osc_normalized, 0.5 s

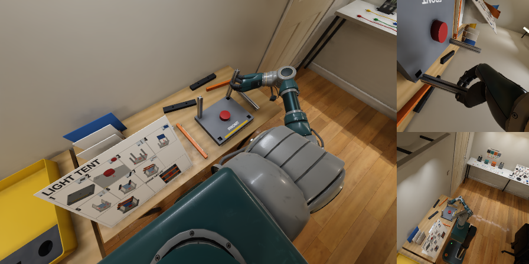R 432 -502 163, 91 4 -40, -4 100 1, 15, tips 16 27 124, 24 57 125, 7 57 126, -10 43 56, -22 42 51. Base. Head -35 63. Camera 102 -42 662, 36 -26 -90, -58 -81 0

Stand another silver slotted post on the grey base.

[-0.002, 0.016, -0.060, 0.000, 0.109, 0.043, 0.99, 0.000, 0.000, 0.000, 0.000, 0.000, 0.000, 0.000, 0.000, 0.000, 0.000, 0.000, 0.000, 0.000, 0.000, 0.000, 0.000, 0.000, 0.000, 0.000, 0.000]
